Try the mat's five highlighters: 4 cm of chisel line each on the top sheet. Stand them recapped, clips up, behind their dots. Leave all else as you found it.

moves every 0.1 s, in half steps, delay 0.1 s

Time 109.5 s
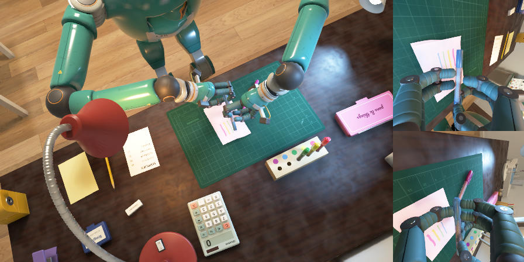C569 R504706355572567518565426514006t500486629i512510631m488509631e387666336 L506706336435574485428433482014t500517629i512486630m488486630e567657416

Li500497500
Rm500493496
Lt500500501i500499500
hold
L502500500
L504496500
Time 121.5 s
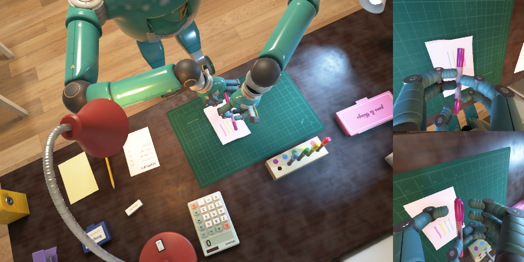C569 R504708354543590510587456521032t500475630i512524631m488524631e405659336 L507706337467594492409466478004t500511629i512491630m488490630e559645409

hold
hold
hold
Rt500507500i500495500m500495500
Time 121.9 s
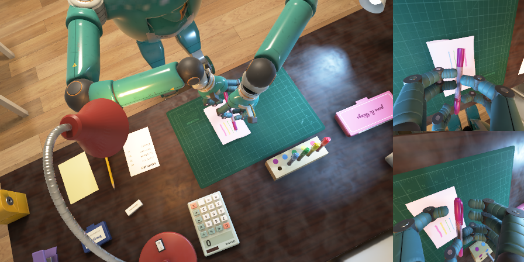C569 R504708354540591510589458521032t500475630i512524631m488524631e406658336 L507706337469595493408469478004t500511629i512491630m488490630e558644408

R502498500
Ri500495500m500495500
R500496500i500495500m500495500
R500498500500502500500t500502500i500495500m500495500
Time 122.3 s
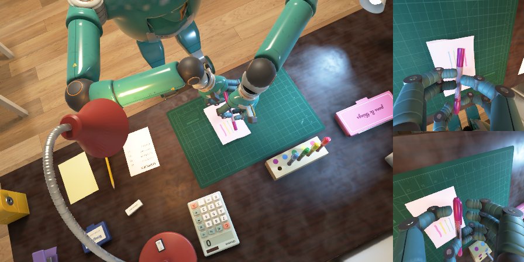C569 R504708354541591510588458521022t500481630i512520631m488520631e406658336 L507706337469595493408468478004t500511629i512491630m488490630e558644408

Ri500495500m500495500
Rt500503499i500495500m500495500
Rt500504499i500495500m500495500
Rt500504500i500495500m500495500 Li500515490m500514492
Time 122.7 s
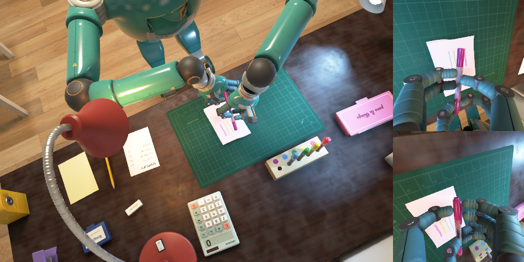C569 R504707354541591509589458520013t500483630i512513631m488513631e406658336 L507706337469595493408468478004t500511629i512491630m488490630e558644408

Rt500499500i500499500m500495500
Rt500502498i500497498m500498498
Rt500510493i500492495m500493495
Rt500517489i500487492m500489492
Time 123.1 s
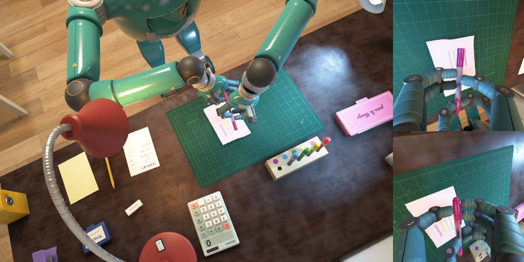C569 R504707354541591509589458520010t500484629i512511631m488510631e406658336 L507706337469595493408468478004t500511629i512491630m488491630e558644408

Rt500517489i500487492m500487492 L502500498
Rt500516490i500486492m500486492 L502502494
Rt500515491 L502502488
L506500476
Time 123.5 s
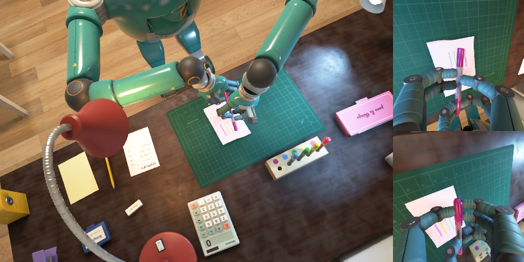C569 R504708354541591509589458520006t500487628i512510630m488510630e406658336 L507706337469595493408468478004t500511629i512491630m488491630e558645407

L508500464498500500500
L508500462
R500500500500500496500 L508500462496502502500
R504506502502500488500 L506500468486506506500
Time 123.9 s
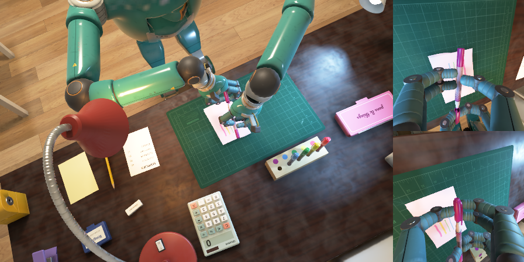C569 R504707354541591509589458520006t500487628i512510630m488510630e407658336 L508706330469595493408468478004t500511629i512491630m488491630e554646404

R508512504504500478500e470522498 L502502476476510510500
R512516506508498468500e460538500 L500502488466514514500
R516520508510498462500e456550502 L498500496460516518500
R514522506508500464500 L500500500456518520500
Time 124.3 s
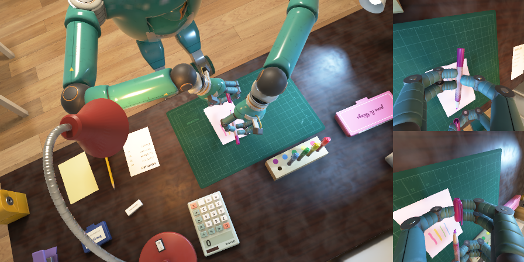C569 R506710355557581514579441518006t500487628i512510630m488510630e401663336 L509706325460589477410458494004t500511629i512491630m488491630e557649406

R512520506506500468500 L500500502456520522500
R508516504504500478500 L500500504456520522500
R504514502502500490500 L502502504458518520500
R502508500502500496500 L504504506462516518500
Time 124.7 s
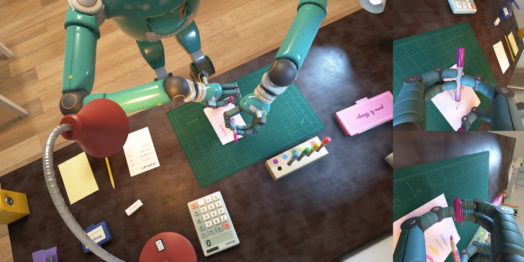C569 R509714357572568517566426516006t500487628i512510630m488510630e393673337 L508706325443570458418447523004t500511629i512491630m488491630e568658417

R500506500 L502506506466514516500
Rt500516490i500486492m500486492 L500508504476510512500
L502510502488506506500
R500504500 L502508500
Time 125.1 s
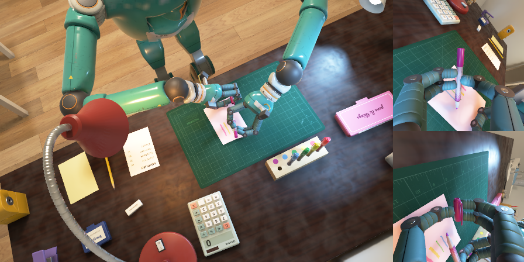C569 R509714357572567517565426515006t500487628i512510630m488510630e393674337 L509707325433554450426447541004t500511629i512491630m488491630e572670425

L500506500
L500504500500500502500
hold
hold
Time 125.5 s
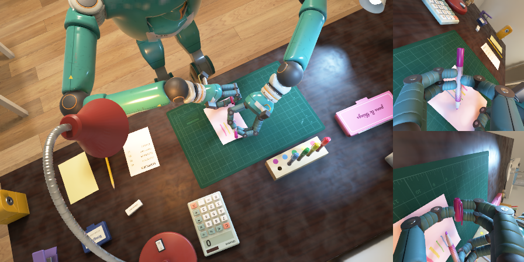C569 R509714357572567517565426515006t500487628i512510630m488510630e393674337 L509707326432553450427447542004t500511629i512491630m488491630e572672426

hold
L500502498
L502500494
R500506500 L506500486
L508500482e494496488
L510500480
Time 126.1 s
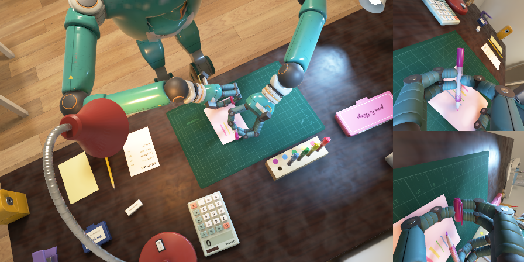C569 R509714357572567517565426515006t500487628i512510630m488510630e393674337 L509708324432553450427446542004t500511629i512491630m488491630e572672424

L510500480
L510500480
L510500478t500485491i500515489
L510500478
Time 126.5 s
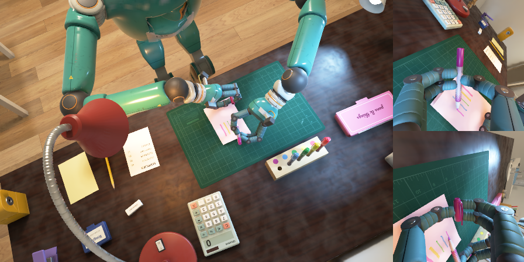C569 R509714357572567517565426515006t500487628i512510630m488510630e393674337 L511707320432553450427446542004t500511629i512491630m488491630e570672421

L508502480
L508500482
L506500488
R500504500 L502496494502500500500
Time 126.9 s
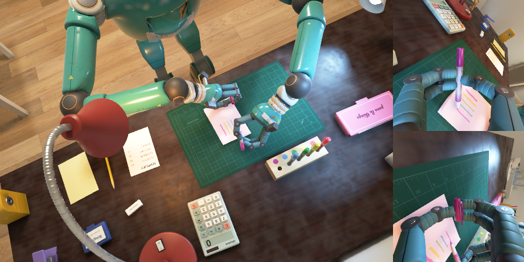C569 R509714357572567517565426515006t500487628i512510630m488510630e393674337 L514707316432553450427446542004t500512629i512491630m488491630e568673418

R500500500 L500490498506498500500
R498492500 L498488504516494500500
R496482498 L494492512528492500500
R488476496 L490494516538490502500
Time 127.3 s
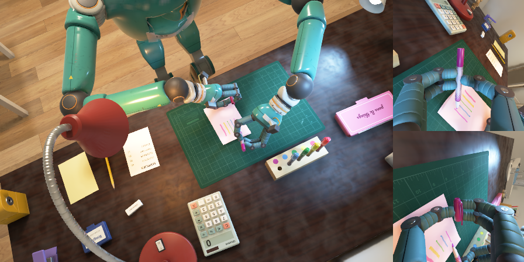C569 R509714357572567517565426515006t500487628i512510630m488510630e393674337 L514706315433556452426444537004t500512629i512491630m488491630e567671417

R482476492 L488498520546488502500
R480478490 L488500524548488502500
R482482492 L488500526546488502500e484468480
R488488494 L488502528544490504500e484472482
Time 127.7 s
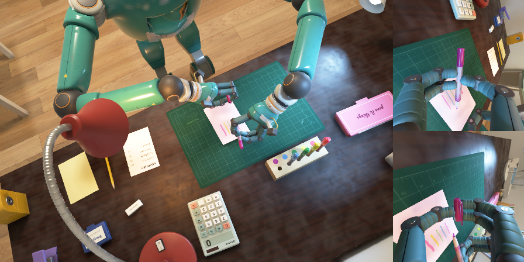C569 R506709355572567517565426515006t500487628i512510630m488510630e389671337 L511705320435568466426434511004t500512629i512491630m488491630e565664413

L488500530542490504500
R498498498 L492502530532492502500
L494500526518496500500
L496502520508498500500
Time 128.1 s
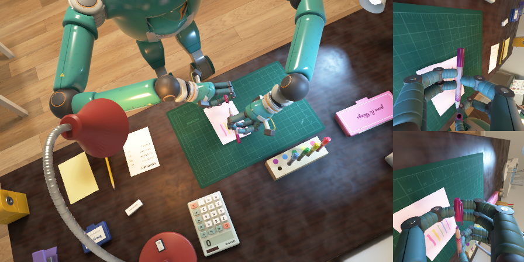C569 R504707354572567517565426515006t500487628i512510630m488510630e388670337 L509706327435574482428433486004t500512629i512491630m488491630e562659410

L496500512502500500500
hold
hold
hold
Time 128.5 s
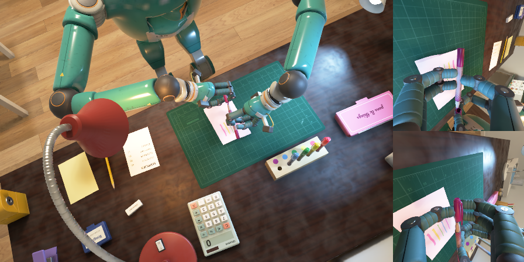C569 R504707354572567517565426515006t500487628i512510630m488510630e387670337 L508706330435574484428433483004t500512629i512491630m488491630e563658411

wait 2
L500498500502500500500
L498498502504500502500
L498498508504500502500
L498500512504500500500
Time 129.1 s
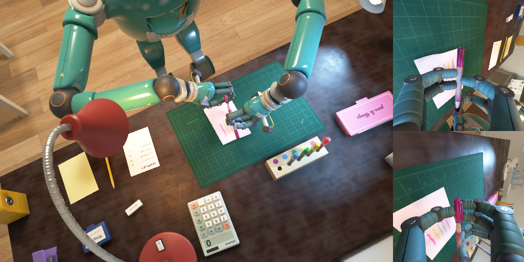C569 R504707354572567517565426515006t500487628i512510630m488510630e387670337 L508706330434574486428433482004t500512629i512491630m488491630e563658411

L498500514
L498500512500500500500
L498500508
hold
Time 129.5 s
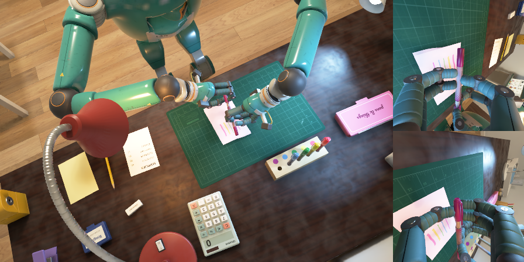C569 R504707354572567517565426515006t500487628i512510630m488510630e387670337 L507706333434574487428433481004t500512629i512491630m488491630e564658413

L500500500
hold
L500500502
L498500510
L496500518
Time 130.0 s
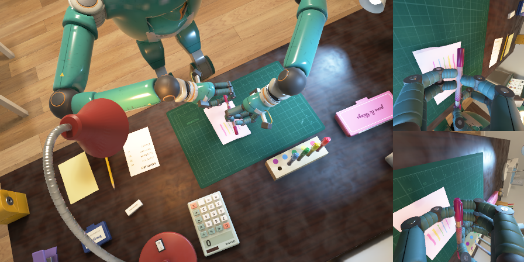C569 R504707354572567517565426515006t500487628i512510630m488510630e387670337 L507706333434574487428433481004t500512629i512491630m488491630e565658413

L494500524
L494500526
L494500524
R502500496498502500500 L494502524
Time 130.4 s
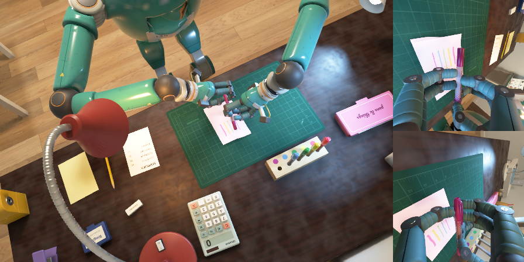C569 R504707355572567518565426515006t500487628i512510630m488510630e388670337 L506705338435574486428433481004t500512629i512491630m488491630e567658416

L494502520
hold
L496502502
R500500484 L498502492
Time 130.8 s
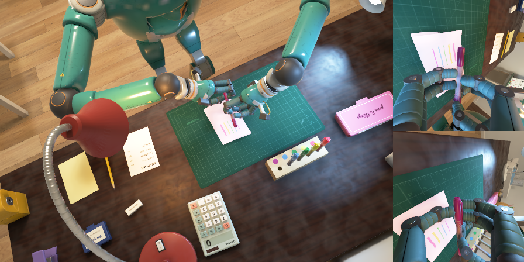C569 R504707356572567517565426515006t500487628i512510630m488510630e388670337 L506705339435574486428433481004t500512629i512491630m488491630e569657418

L500502486
L502502484
L502500488
hold
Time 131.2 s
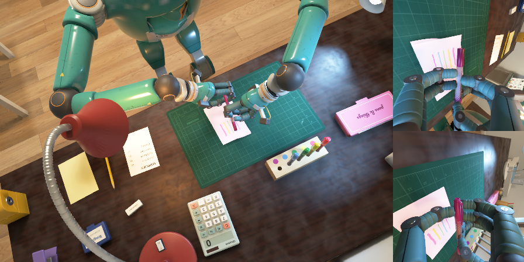C569 R504707354572567516565426515006t500487628i512510630m488510630e387670337 L506706336434574487428433481004t500512629i512491630m488491630e567658415

hold
Lt500489494i500512492m500511494
Rt500513493i500488494m500488494 Lt500496498i500504497m500504498
Rt500511494i500489495m500490495 Lt500501500i500499500m500499500
Rt500510495i500490496 Lt500502500i500498500m500498500
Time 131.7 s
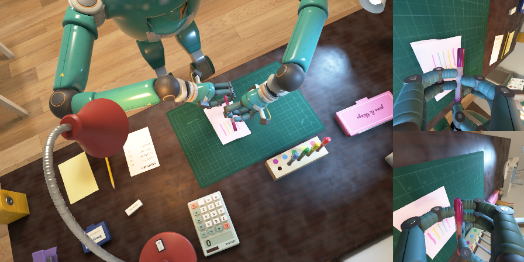C569 R504707354572567516565426515006t500487628i512510630m488510630e387670337 L506706336434574487428433481004t500512630i512491630m488491631e567658415

Rt500509495i500491495m500491496 Lt500503499i500497500m500497499
Ri500491495m500492496 Lt500504500i500496500m500496500
Rt500508495 Lt500507500i500493500m500492500
Rt500508496i500492496m500492496 Lt500505500i500493500
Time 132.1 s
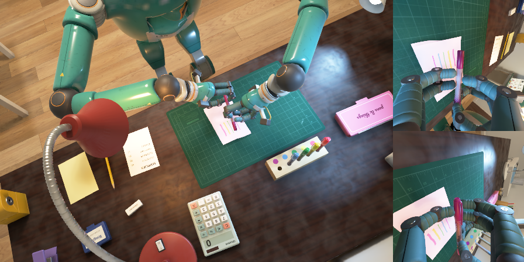C569 R504707354572567516565426515007t500487629i512510631m488510631e387670337 L506706336434574487428433481011t500515629i512488630m488487630e566658415

Li500495501
Rm500493496
Rt500508496i500493496
hold
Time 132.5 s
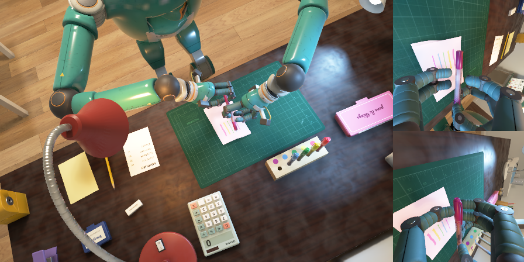C569 R504707354572567516565426515007t500486629i512510631m488510631e388670337 L506706336434574487428433481022t500520629i512481631m488481631e566658415

hold
L502498500
L508492500
L520478504
R500498498502500500500 L534462508e510474514
R504494492506502498500 L554448510
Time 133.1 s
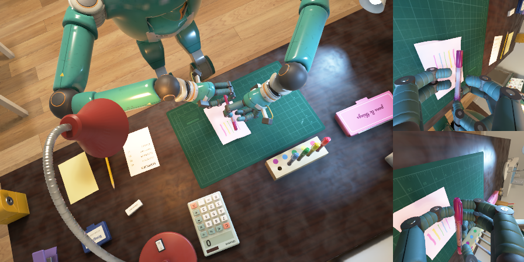C569 R504707354572567516565426515007t500486629i512510631m488510631e388670337 L508703336434574487428433481023t500521629i512481631m488481631e567657416

R510486482512508494500 L570438514
R522474464528516490500 L578438518
R532462444542524486500 L576442516
R540454432548528482500 L558456512
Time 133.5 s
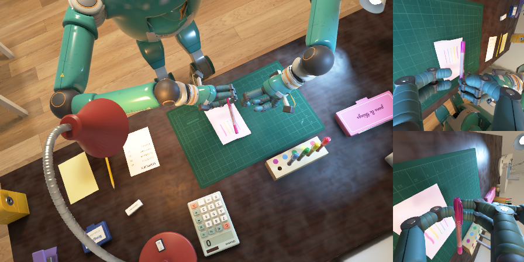C569 R507704350576562519563422502007t500486629i512510631m488510631e388671337 L523691339434574486428433481023t500521629i512481631m488481631e571651421

R542452428552530480500e520524502 L538472508
R542456426554530480500e526522502 L518488506
R542458426554532478500 L506496502
R542462428554532480500
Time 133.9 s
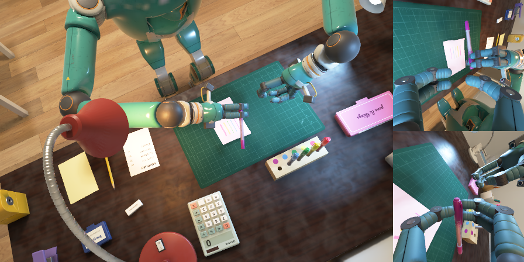C569 R516693335588543522548422459007t500486629i512510631m488510631e392676337 L532684342434574486428433481023t500521629i512481631m488481631e572649424

R542466428554532480500
R544468430554532480500
R544472430554532480500
R544476430554532480500
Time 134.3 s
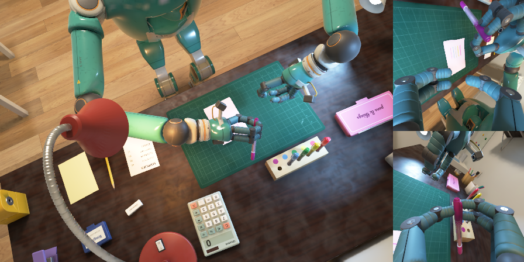C569 R526685319597522513523442421007t500486629i512510631m488510631e401682339 L532684342434574487428433481023t500521629i512481631m488481631e572649424

R542478430552532480500
R542480432552532480500e550500508
R542484436550530480500e552494508
R532496450538524486500
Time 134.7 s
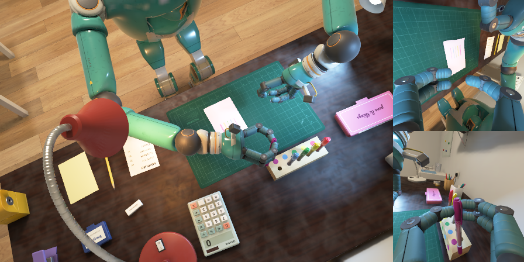C569 R534680305600507497499473404007t500486629i512510631m488510631e412685341 L532684342434574487428433481023t500521629i512481631m488481631e572649424

R522506466526516490500
R510510484512510494500
R504512496
hold
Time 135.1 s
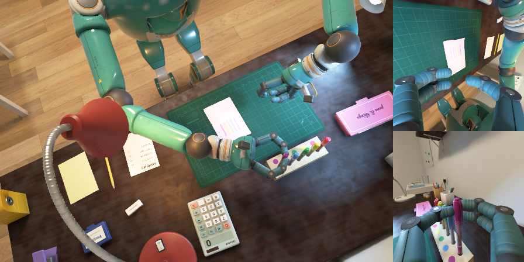C569 R541680295598500482482500402007t500486629i512510631m488510631e419685343 L532684342434574487428433481023t500521629i512481631m488481631e572649424

hold
hold
hold
hold
R502500500500500502500
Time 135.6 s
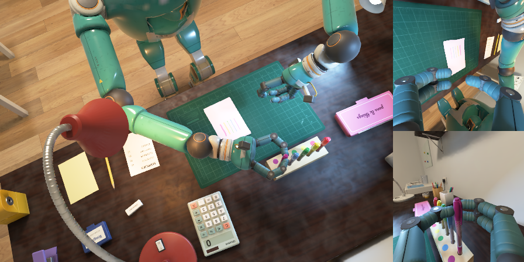C569 R541680295598500482482500402007t500486629i512510631m488510631e419686343 L532684342434574487428433481023t500521629i512481631m488481631e572649424

R506502498
R506506498502500502500
R506510500
R502510498500500502500
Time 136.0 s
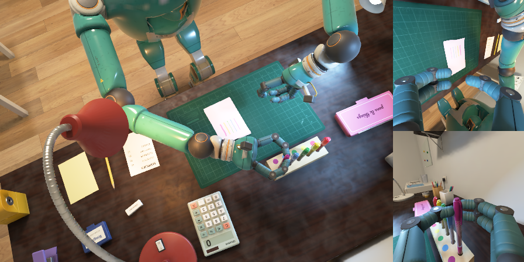C569 R542681295598501482482501402007t500486629i512510631m488510631e420685343 L532684342434574487428433481023t500521629i512481631m488481631e572649424

R500510500
R500512500
R502512500
R500512500
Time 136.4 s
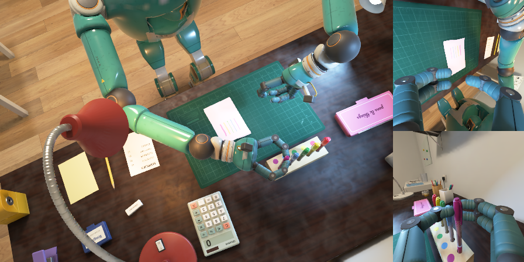C569 R542684294598502482482500402007t500486629i512510631m488510631e421686344 L532684342434574487428433481023t500521629i512481631m488481631e572649424

R500512500
R500512500
R500510500
R500512500
